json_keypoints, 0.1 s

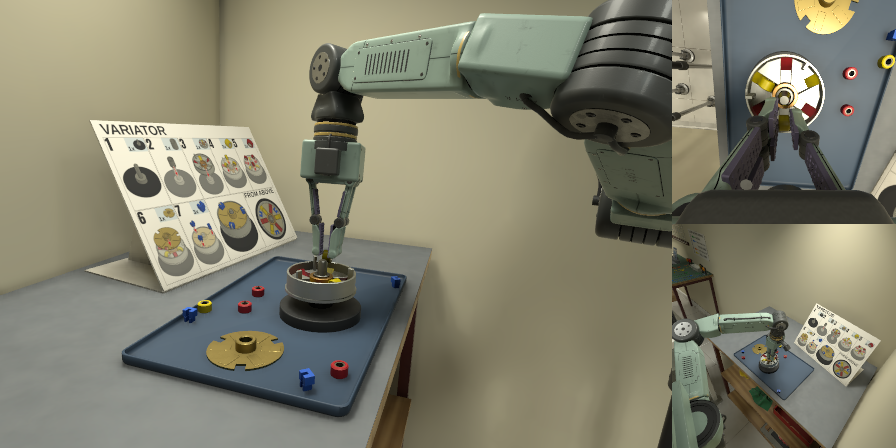R 604 260 107, -5 13 -99, 93 37 0, 13. Base. Camera 263 764 273, 53 -82 -22, -83 -55 5
{"arm": {"points": [610.4, 245.3, 226.1, 589.1, 254.5, 107.2, 619.6, 266.5, 107.2]}, "base": [0.0, 0.0, 0.000]}

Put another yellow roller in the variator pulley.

{"arm": {"points": [610.7, 245.7, 217.5, 591.6, 255.7, 98.6, 617.6, 266.0, 98.6]}}
